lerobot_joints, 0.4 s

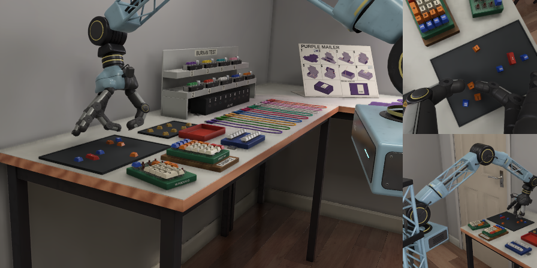R joints 24 55 5 71 4 75 -68, 757 -222 49, -29 25 -92, 69 72 -2, 17, tips 0 -21 158, 30 125 156, 0 19 160, -30 124 157. Torso joints 454. Camera 286 900 340, 21 -95 -24, -97 -23 4
{"j1.pos": 23.5, "j2.pos": 54.9, "j3.pos": 5.2, "j4.pos": 71.5, "j5.pos": 3.9, "j6.pos": 74.8, "j7.pos": -67.7, "grip.pos": 11, "thumb_x.pos": 0.0, "thumb_y.pos": -21.3, "thumb_z.pos": 157.8, "index_x.pos": 30.3, "index_y.pos": 124.9, "index_z.pos": 156.4, "middle_x.pos": 0.0, "middle_y.pos": 19.1, "middle_z.pos": 160.1, "ring_x.pos": -30.3, "ring_y.pos": 124.3, "ring_z.pos": 156.8, "t1.pos": 454.4}

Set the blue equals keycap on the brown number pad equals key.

{"j1.pos": 24.9, "j2.pos": 62.4, "j3.pos": 4.5, "j4.pos": 58.5, "j5.pos": 4.0, "j6.pos": 80.3, "j7.pos": -67.1, "grip.pos": 11, "thumb_x.pos": 0.0, "thumb_y.pos": -21.8, "thumb_z.pos": 158.5, "index_x.pos": 30.3, "index_y.pos": 125.0, "index_z.pos": 156.4, "middle_x.pos": 0.0, "middle_y.pos": 19.0, "middle_z.pos": 160.1, "ring_x.pos": -30.3, "ring_y.pos": 124.4, "ring_z.pos": 156.7, "t1.pos": 454.4}
